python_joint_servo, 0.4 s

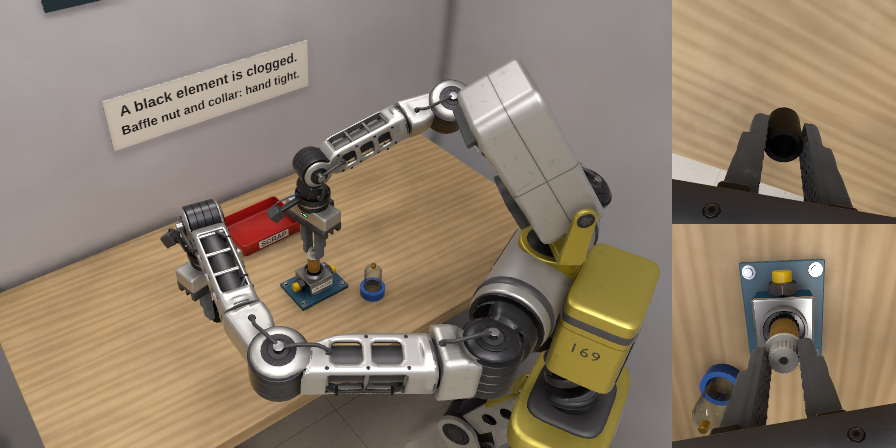R joints 113 2 -119 70 -57 74 159, 492 13 112, 0 1 -100, 98 -20 0, 22. L joints 92 40 -80 73 88 -101 22, 539 262 137, 0 0 -100, -19 -98 0, 25. Torso joints 366. Base. Camera -87 854 1047, 40 -65 -65, -85 -53 1
right.servo_j([1.978, 0.036, -2.076, 1.228, -1.000, 1.288, 2.771])
right.gripper.move(0.022)
left.servo_j([1.600, 0.696, -1.393, 1.266, 1.536, -1.765, 0.375])
left.gripper.move(0.025)
torso.move(0.366)
base.move(0.000, 0.000, 0.000)

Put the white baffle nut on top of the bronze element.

right.servo_j([1.967, 0.041, -2.059, 1.227, -1.018, 1.299, 2.655])
right.gripper.move(0.035)
left.gripper.move(0.019)
